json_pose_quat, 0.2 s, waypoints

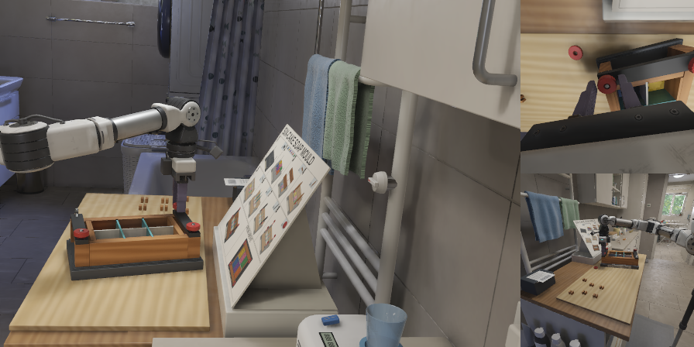R 766 -70 116, 0 0 -100, 22 -97 0, 37. Camera 760 -1424 552, 14 96 -25, 99 -13 7
{"arm": {"position": [0.766, -0.070, 0.116], "rotation": [0.000, -0.994, -0.112, 0.001], "gripper": 0.037}}

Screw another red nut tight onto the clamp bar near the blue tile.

{"arm": {"position": [0.767, -0.070, 0.116], "rotation": [0.000, -0.991, -0.137, 0.001], "gripper": 0.000}}
